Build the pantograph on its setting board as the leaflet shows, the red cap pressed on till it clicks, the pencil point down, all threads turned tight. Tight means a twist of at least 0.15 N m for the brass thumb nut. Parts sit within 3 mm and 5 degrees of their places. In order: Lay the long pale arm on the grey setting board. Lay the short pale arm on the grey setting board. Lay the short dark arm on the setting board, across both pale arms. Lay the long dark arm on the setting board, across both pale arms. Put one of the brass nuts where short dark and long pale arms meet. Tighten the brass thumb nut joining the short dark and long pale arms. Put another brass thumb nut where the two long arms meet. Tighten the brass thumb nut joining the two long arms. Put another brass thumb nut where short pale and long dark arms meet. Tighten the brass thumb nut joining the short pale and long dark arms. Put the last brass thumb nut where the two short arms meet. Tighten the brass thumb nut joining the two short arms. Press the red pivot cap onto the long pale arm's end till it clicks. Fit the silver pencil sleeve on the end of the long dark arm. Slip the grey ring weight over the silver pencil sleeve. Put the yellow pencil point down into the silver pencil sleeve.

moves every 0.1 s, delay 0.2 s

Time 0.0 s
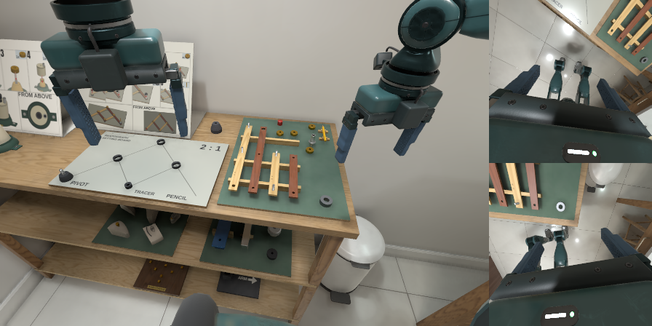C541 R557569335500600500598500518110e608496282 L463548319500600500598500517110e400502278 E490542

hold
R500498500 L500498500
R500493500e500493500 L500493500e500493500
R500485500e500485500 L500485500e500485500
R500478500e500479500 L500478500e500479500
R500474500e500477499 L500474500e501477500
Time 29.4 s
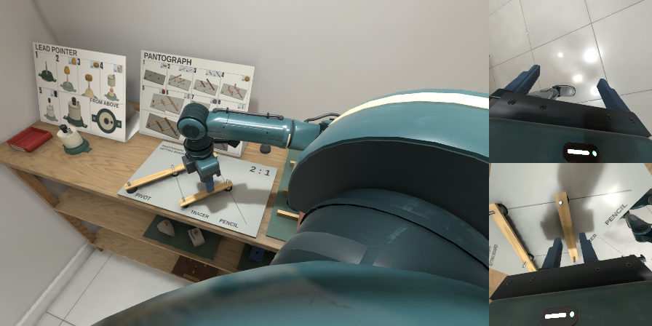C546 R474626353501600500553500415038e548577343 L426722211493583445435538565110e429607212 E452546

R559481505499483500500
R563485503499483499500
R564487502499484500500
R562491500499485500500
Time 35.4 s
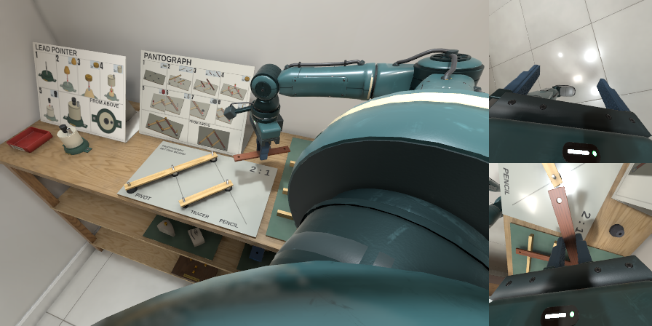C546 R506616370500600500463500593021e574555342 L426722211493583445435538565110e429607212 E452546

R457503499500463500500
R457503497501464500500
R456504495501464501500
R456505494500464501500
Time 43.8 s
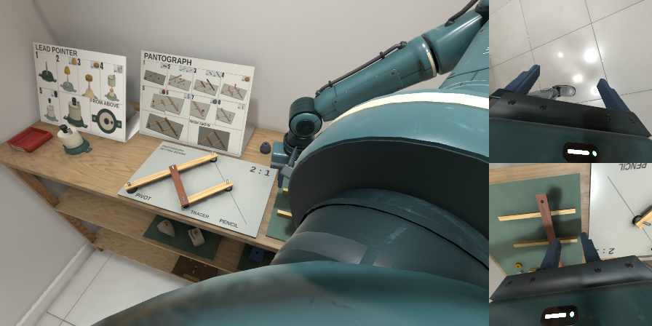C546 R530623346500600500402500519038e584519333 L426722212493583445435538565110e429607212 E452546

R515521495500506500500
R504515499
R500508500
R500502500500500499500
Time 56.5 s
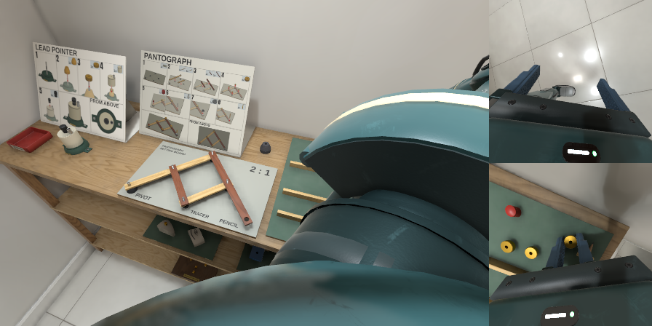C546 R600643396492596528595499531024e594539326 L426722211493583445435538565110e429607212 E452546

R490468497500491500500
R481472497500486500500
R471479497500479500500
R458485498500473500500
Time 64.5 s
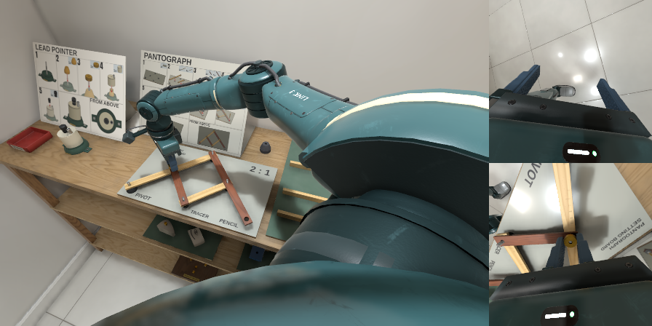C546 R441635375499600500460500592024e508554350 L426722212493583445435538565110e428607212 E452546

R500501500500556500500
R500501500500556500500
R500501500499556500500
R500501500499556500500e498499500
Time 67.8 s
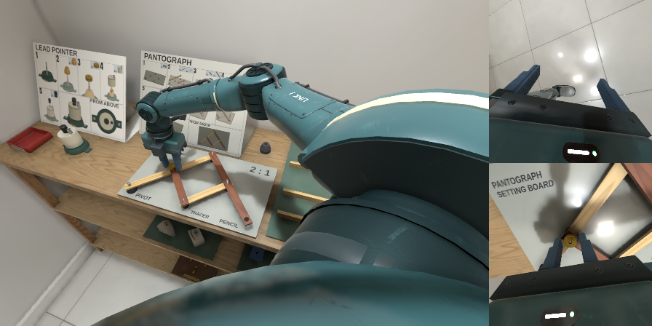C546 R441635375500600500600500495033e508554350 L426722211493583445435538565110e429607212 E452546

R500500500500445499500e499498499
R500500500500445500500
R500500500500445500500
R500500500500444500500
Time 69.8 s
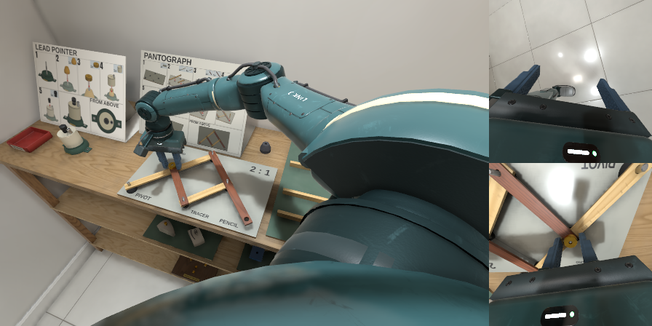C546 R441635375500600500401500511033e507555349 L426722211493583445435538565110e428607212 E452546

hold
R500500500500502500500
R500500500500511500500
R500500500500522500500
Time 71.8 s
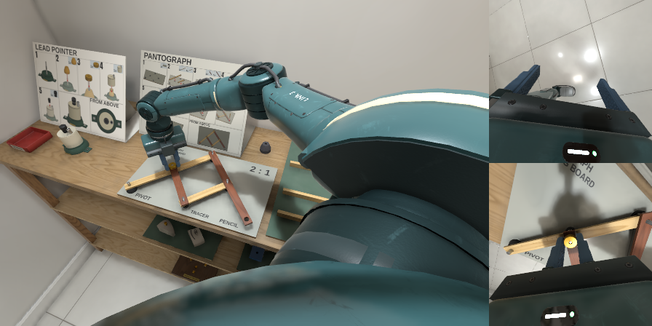C546 R441635375499600500596501527024e508554349 L426722211493583445435538565110e429607212 E452546

R500500500500556500500e499499500
R500500500500555500500
R500500500500552500500
R500500499500547500500
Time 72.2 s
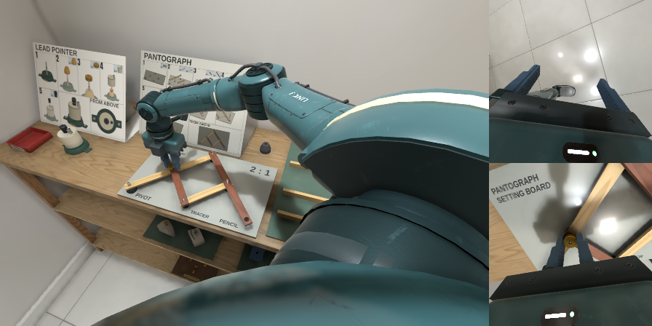C546 R441636375499600500591501459024e508555349 L426722211493583445435538565110e429607212 E452546

R500500500500537500500
R500500500500527500500e499499500
R500500500500515500500
hold
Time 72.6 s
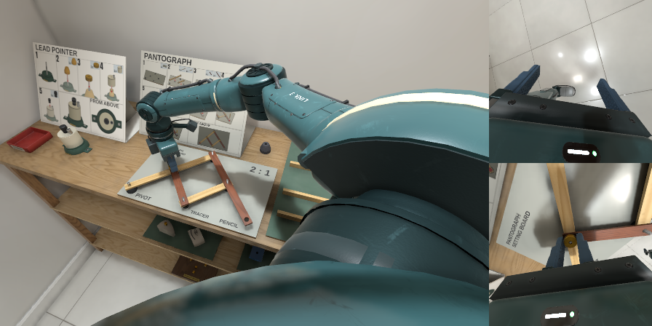C546 R441636375500600500543500410024e508555349 L426722211493583445435538565110e429607212 E452546

hold
R500500500500499500510
R500500500500499500509
hold
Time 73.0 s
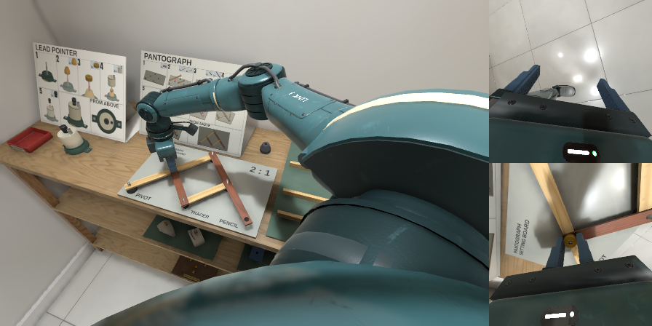C546 R441636375500600500535500406024e508555349 L426722211493583445435538565110e429608212 E452546

hold
R500500500500499499500
R500500500500490499500
R500500500500478500500
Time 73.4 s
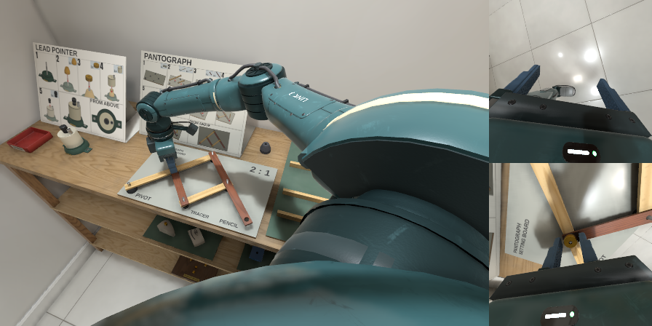C546 R441636375500600500536500407033e508555349 L426722211493583445435538565110e429608212 E452546

R500500500500465500500
R500500500500455500500e499498501
R500500499500448500500
R500500500500445500500
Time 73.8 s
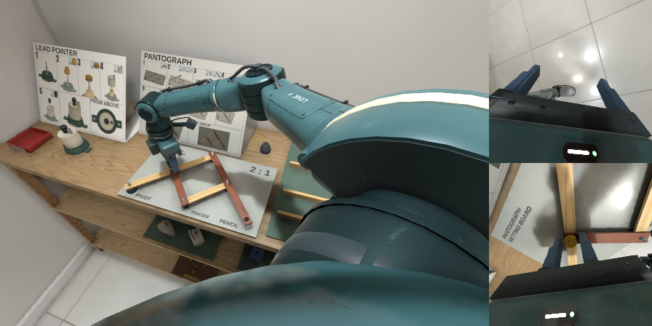C546 R441636375500600500573500432033e508555349 L426722211493583445435538565110e429607212 E452546

R500500500500444500500
R500500500500444500500e500499500
R500500500500444500500
R500500500500444500500
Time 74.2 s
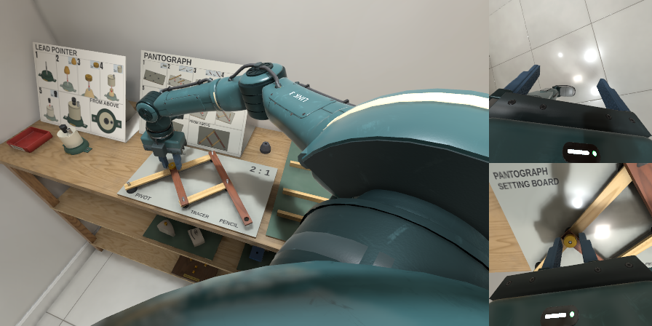C546 R441635375499600500600501505033e508555349 L426722211493583445435538565110e429607212 E452546

R500500500500445499500e497499500
R500500500500444499500
R500500500500444500500
R500500500500445500500
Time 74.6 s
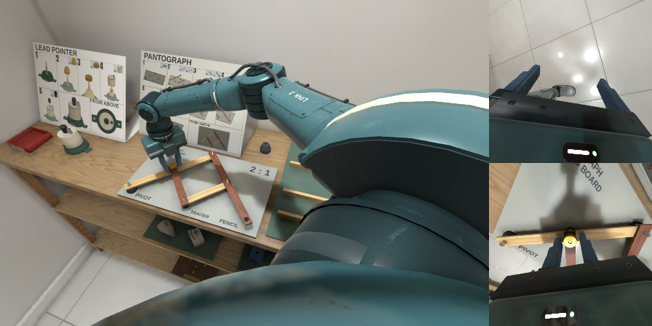C546 R441635375500600500566500575033e508554349 L426722211493583445435538565110e429607212 E452546

R500500500500444500500e499498500
R500500500500444500500
R500500500500444500500
R500500500500444499500
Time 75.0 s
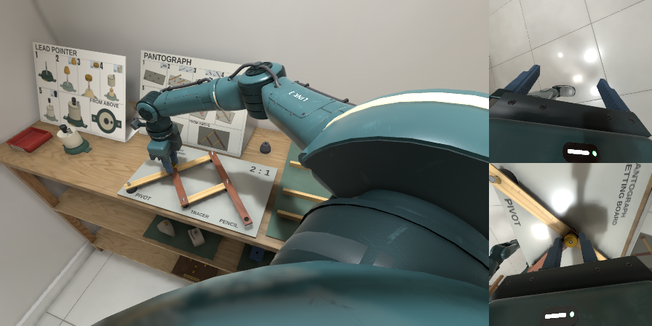C546 R441635375499600500493500600033e508554349 L426722211493583445435538565110e429607212 E452546

R500500500500444500500e498498500
R500500500500446500500
R500500500500448500500
R500500500500453500500
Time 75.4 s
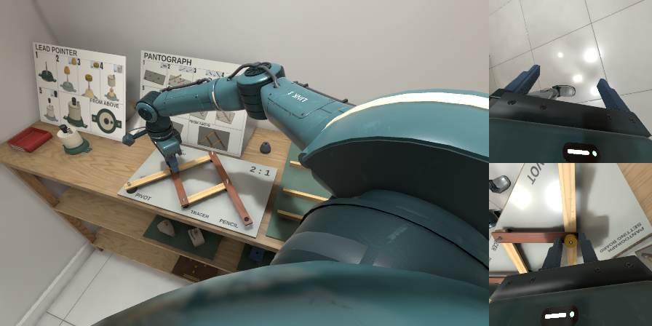C546 R441636374500600499430500572033e508555349 L426722211493583445435538565110e429607212 E452546

R500500500500462500500
R500500500500474500500
R500500500500486500500
hold
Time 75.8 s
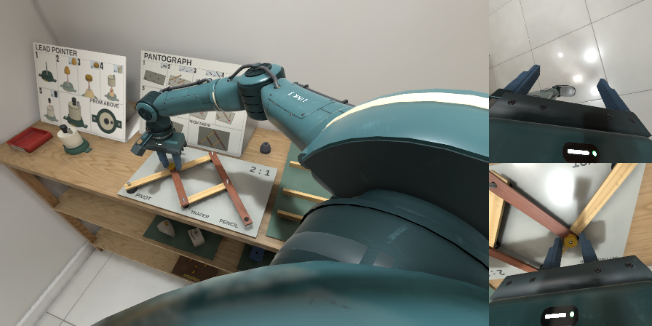C546 R441636375500600500402500519033e508555349 L426722211493583445435538565110e429607212 E452546

hold
R500500500500500500467
hold
hold
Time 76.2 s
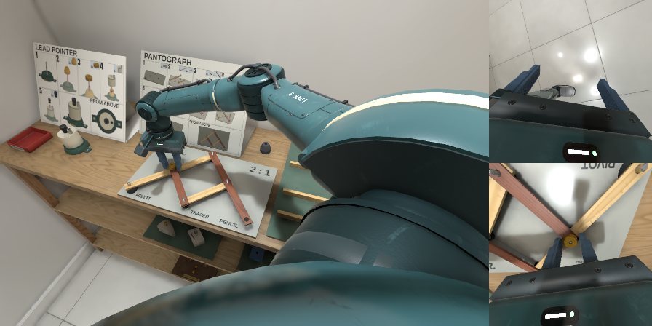C546 R441636375500600500401500511033e508555349 L426722211493583445435538565110e429607212 E452546

hold
R500500500500502500500
R500500500500511500500e498497501
R500500500500522500500
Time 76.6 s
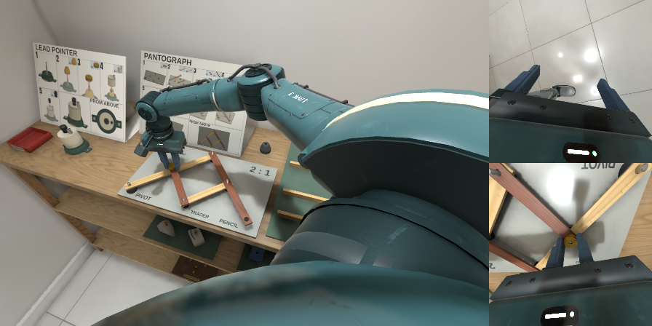C546 R441635375500600499401500512024e508555349 L426722211493583445435538565110e429607212 E452546

R500500500500535500500
R500500500500545500500
R500500500500552500500
R500500500500555500500e500498500
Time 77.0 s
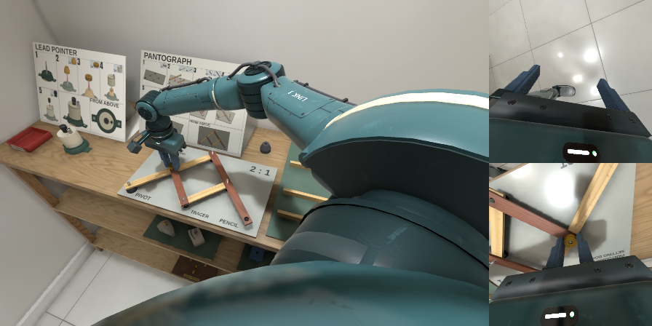C546 R441635374500600499416500555024e508555349 L426722211493583445435538565110e428607211 E452546

R500500500500555500500
R500500500500556500500
R500501500500556500500
R500500500500556500500e500498500
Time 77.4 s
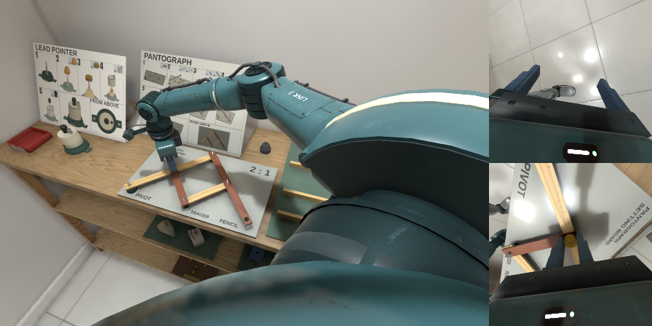C546 R441635375499600500480500598024e508555349 L426722211493583445435538565110e429607212 E452546

R500500500500556500500
R500500500500556500500
R500501500500555500500
R500501500500556500500e499499500
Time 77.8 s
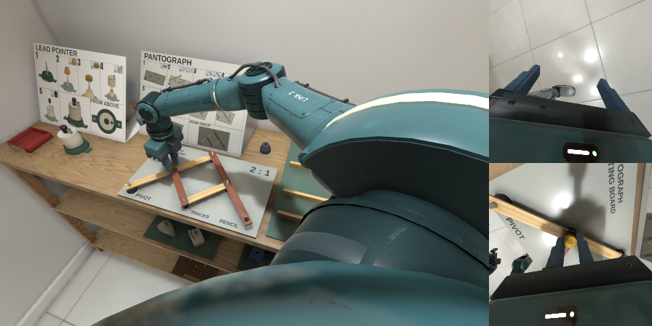C546 R441636375499600500548500588024e508555349 L426722211493583445434538565110e429608212 E452546

R501500500500556500500
R500500500500555500500
R500500500499555500500
R500500500500555500500e498499500
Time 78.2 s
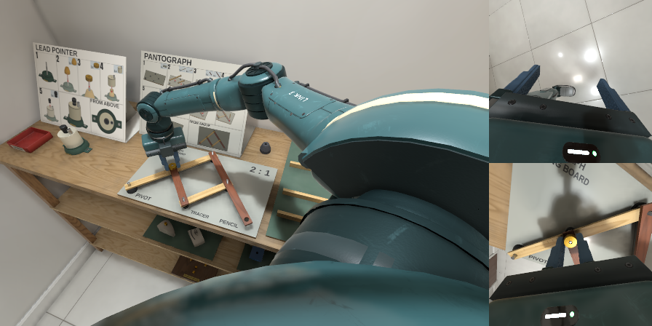C546 R441636375499600500598501517024e508555349 L426722211493583445435538565110e429608212 E452546

R500500500500557500500
R500500500500556500500
R500500500500552500500e499499500
R500500500500547500500
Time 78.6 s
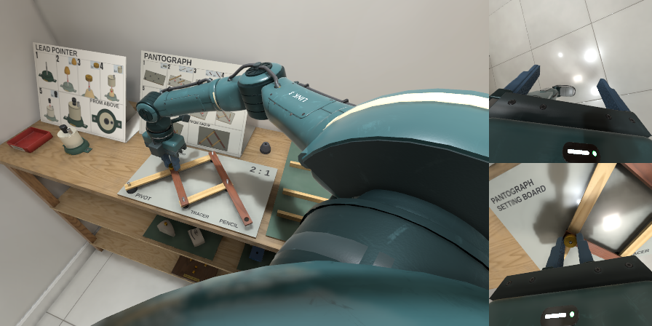C546 R441636375500600500581500442024e508555349 L426722211493583445435538565110e429608212 E452546

R500500500500537500500
R500500500500526500500
R500500500500514500500
hold
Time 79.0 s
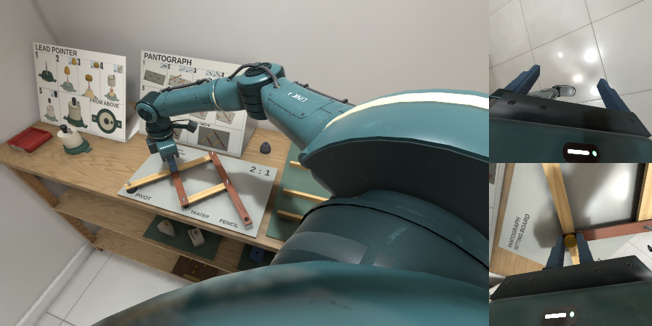C546 R441636375500600500539500408024e508555349 L426722211493583445435538565110e429607212 E452546

hold
R500500500500500500510
R500500500500500500509
hold
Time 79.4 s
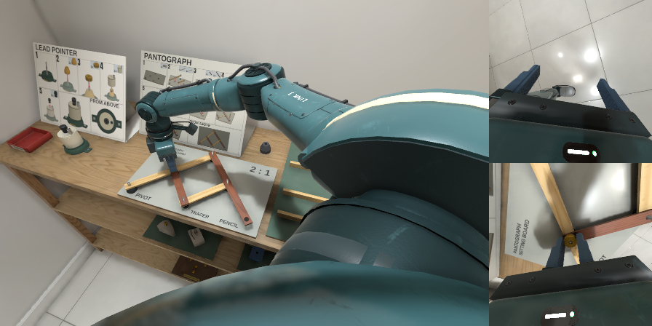C546 R441636375500600500535500406025e508555349 L426722211493583445435538565110e429607212 E452546

hold
R500500500500498500500
R500500500500489500500
R500500500500478500500
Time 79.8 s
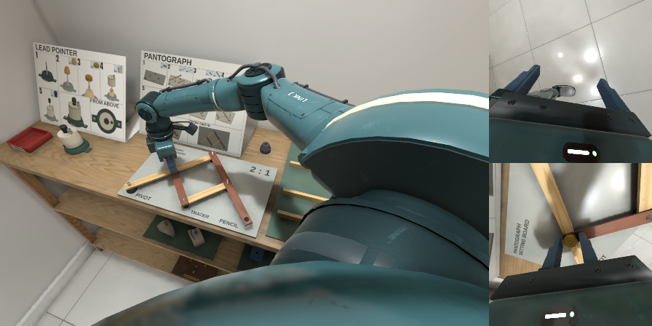C546 R441636375500600500536500407033e508555349 L426722211493583445435538565110e429607212 E452546

R500501500500465500500e501498500
R500501500500455500500
R500500500500448500500
R500499500500446500500
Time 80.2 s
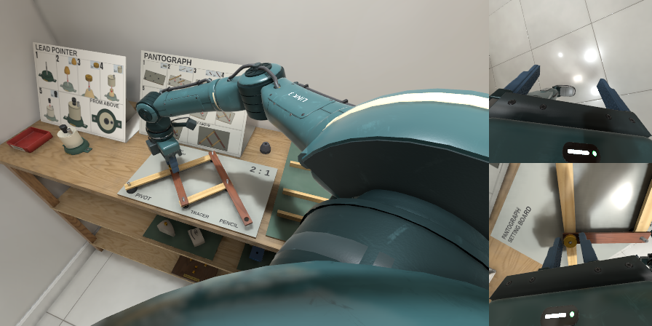C546 R441636375500600500574500432033e508555349 L426722211493583445435538565110e429607212 E452546

R500500500500444500500e501498500
R500500500500444500500
R500500500500444500500
R500500500500444499500
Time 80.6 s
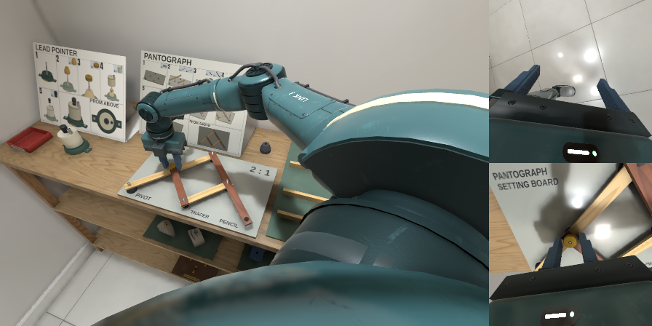C546 R441636375499600500600501505033e508555349 L426722211493583445434538565110e429608212 E452546

R500500500500444499500e498498500
R500500499500444500500
R500500500500444500500
R500500500500444500500
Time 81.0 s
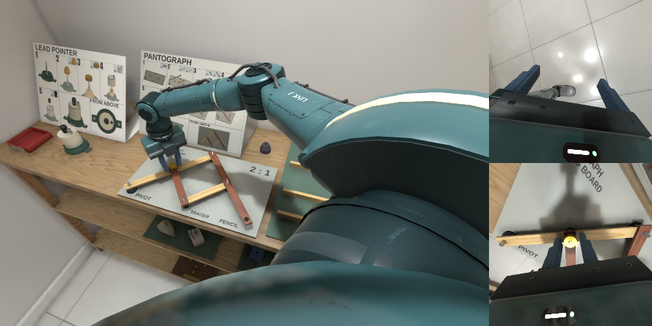C546 R441635375500600500567500574033e508554350 L426722212493583445435538565110e429607212 E452546

R500500500500444500500e498498500
R500500500500445500500
R500500500500444500500
R500500500500445499500
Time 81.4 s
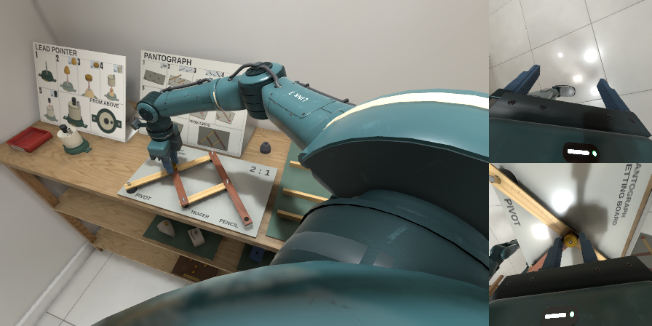C546 R441636375499600500493500600033e508555349 L426722211493583445435538565110e429607212 E452546

R500500500500445500500e499499500
R500500500500445500500
R500500500500448500500
R500500500500453500500
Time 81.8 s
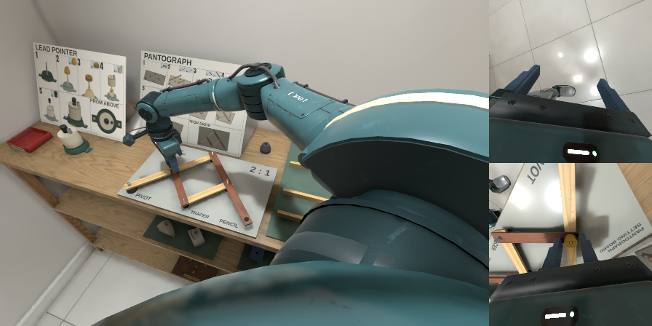C546 R441636374500600499431500572033e508555349 L426722211493583445435538565110e429608212 E452546

R500500500500463500500
R500500500500473500500e500497500
R500500500500486500500
hold
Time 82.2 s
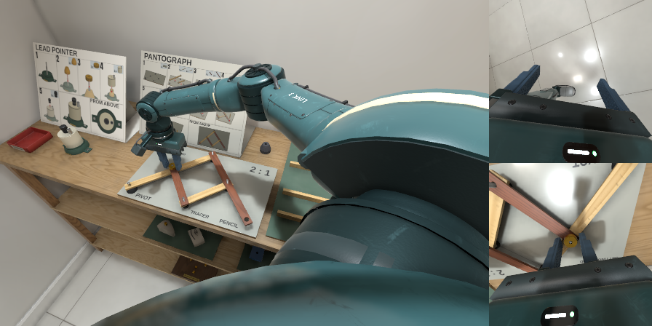C546 R441636374500600499401500516033e508555349 L426722211493583445435538565110e429608212 E452546

hold
R500500500500500500467
hold
hold
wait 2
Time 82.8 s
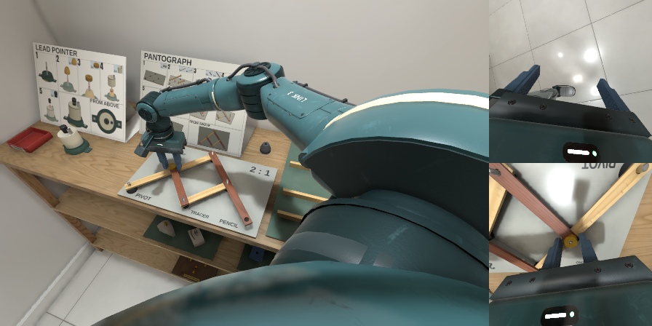C546 R441636375500600500401500511033e507555349 L426722211493583445435538565110e429608212 E452546

hold
hold
hold
R500500500500502500500
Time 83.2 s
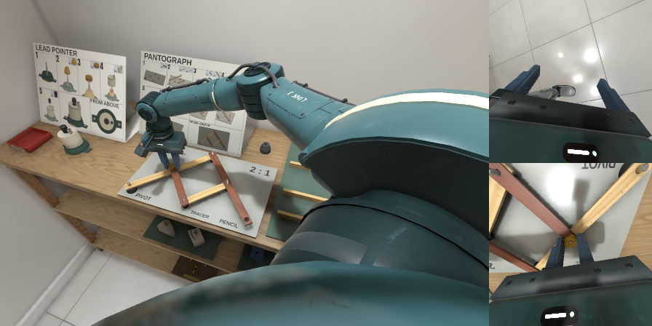C546 R441636375500600499401500511024e507555349 L426722211493583445435538565110e429608212 E452546

R500500500500511500500
R500500500500522500500
R500500500500535500500
R500500500500545500500
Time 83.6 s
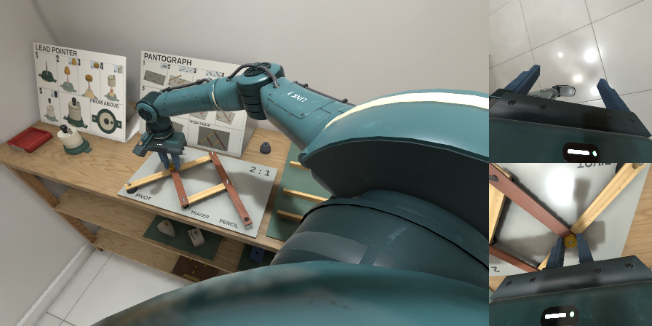C546 R441636375500600499403500526024e507555349 L426722211493583445435538565110e429608212 E452546

R500500500500552500500e499498501
R500500500500554500500
R500500500500556500500
R500500500500556500500
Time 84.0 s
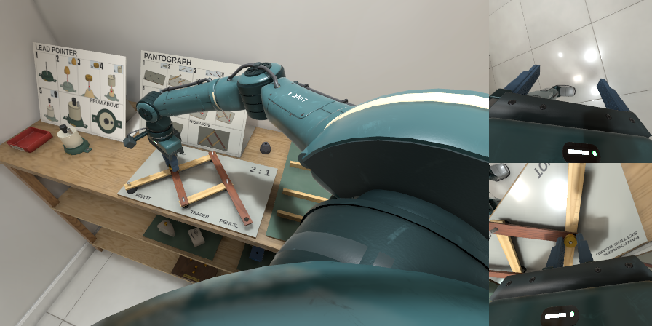C546 R441635375500600499435500576024e508555349 L426722212493583445435538565110e429607212 E452546

R500500500500556500500e499499500
R500500500500555500500
R500500500500556499500
R500500500500556500500
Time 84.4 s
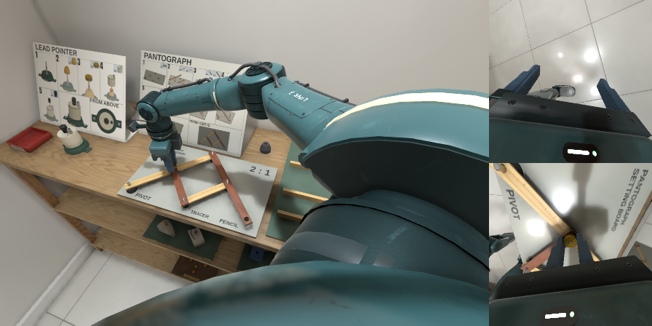C546 R441636375499600500519500598024e508555349 L426722211493583445435538565110e429607212 E452546

R500501500500556500500e500499500
R501501500500556500500
R501500500500556500500
R500500500500556500500e499499500
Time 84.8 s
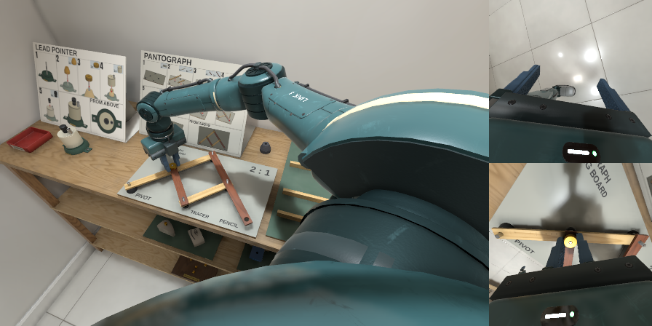C546 R441636375499600500584501554024e508555349 L426722212493583445435538565110e429607212 E452546

R500500500500556500500
R500500500500556500500
R500500500500555500500
R500500500500555500500e499499500
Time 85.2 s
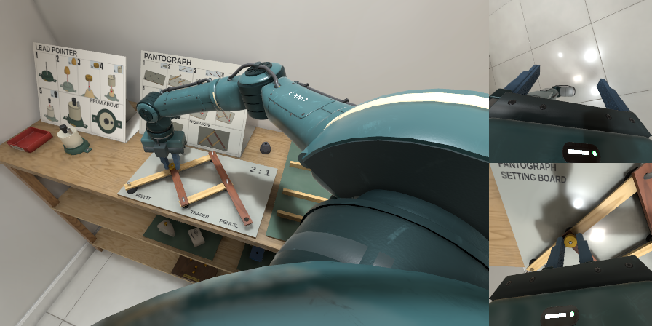C546 R441636375499600500598501478024e508555349 L426722211493583445434538565110e429607212 E452546

R500500500500552500500
R500500500500547500500
R500500500500537500500
R500500500500527500500
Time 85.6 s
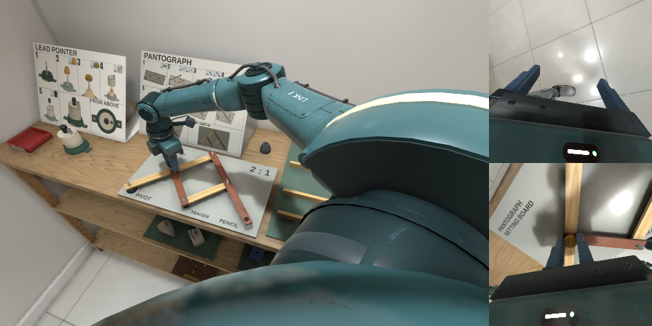C546 R441636375500600500558500418024e508555349 L426722211493583445435538565110e429607212 E452546

R500500500500515500500
hold
hold
R500500500500499500510
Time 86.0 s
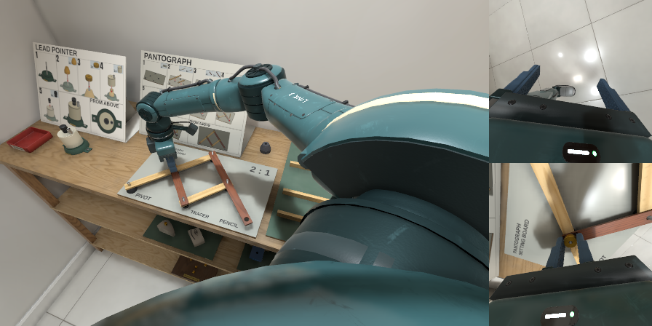C546 R441636375500600500535500406024e508556349 L426722211493583445435538565110e429607212 E452546

R500500500500500500509
R500500500500500500500
hold
R500500500500498500500
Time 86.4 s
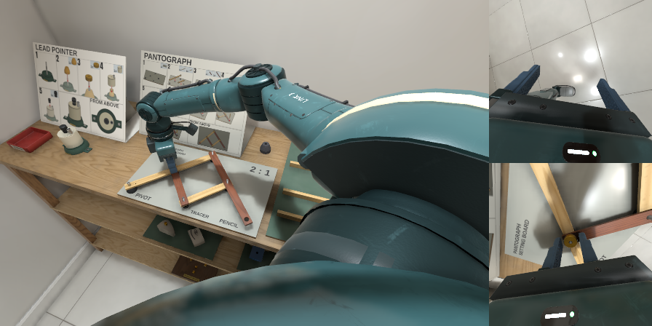C546 R441636375500600500535500406033e508556349 L426722211493583445435538565110e429607212 E452546

R500500500500489500500e500496500
R500500500500478500500
R500500500500465500500
R500501500500455500500
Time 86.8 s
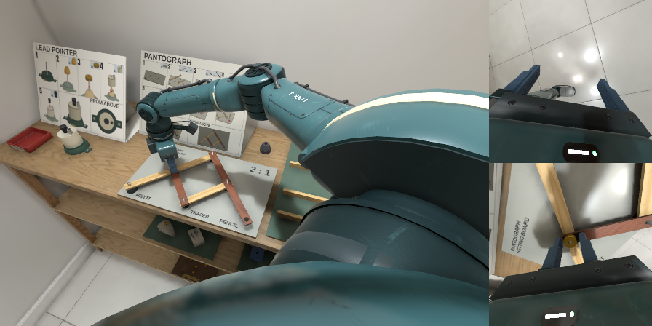C546 R441636375500600500549500413033e508555349 L426722211493583445434538565110e429608212 E452546

R500500500500448500500
R500500500500445500500e499498501
R500500500500444500500
R500500500500444500500
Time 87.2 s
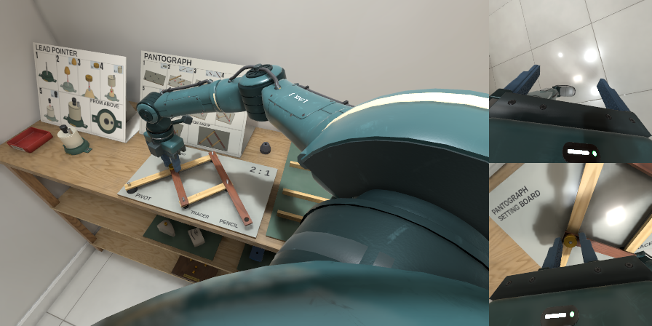C546 R441636375500600500594500465033e508555349 L426722211493583445435538565110e429607212 E452546

R500500500500444499500
R500500500500444500500e499498500
R499500500500445500500
R500499500500445500500
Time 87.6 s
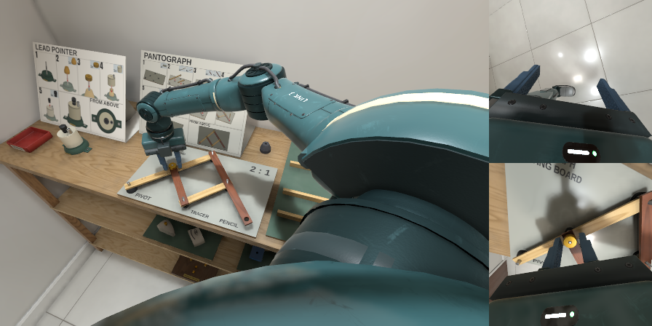C546 R441636375500600500590500543033e508555349 L426722211493583445435538565110e428607212 E452546

R500500499500444500500
R500500500500444500500e500498500
R500500500500444500500
R500500500500445500500
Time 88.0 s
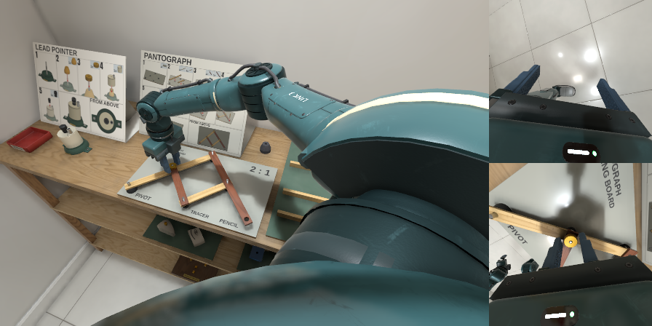C546 R441636374500600500532501595033e508555349 L426722211493583445435538565110e429607212 E452546

R501500500500444500500
R500500500500444500500e498498500
R500500500500444500500
R499500500500445500500
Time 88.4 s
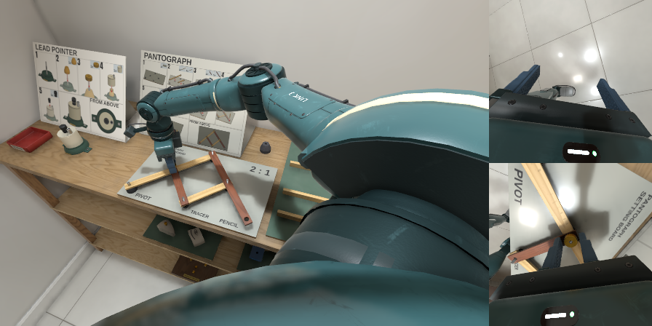C546 R441636374500600499455501589033e508555349 L426722211493583445435538565110e428607212 E452546

R500500500500448500500
R500500500500453500500
R500500500500463500500e500498500
R501500500501474500500
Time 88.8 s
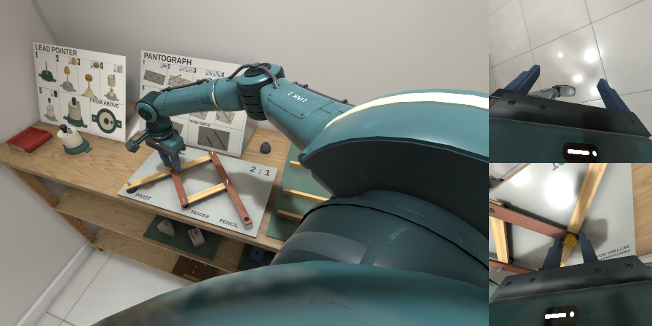C546 R441636374500600499406500535033e507555349 L426722211493583445435538565110e429607212 E452546

R500500500501486500500
R500500500500495500500
hold
R500500500500500500467
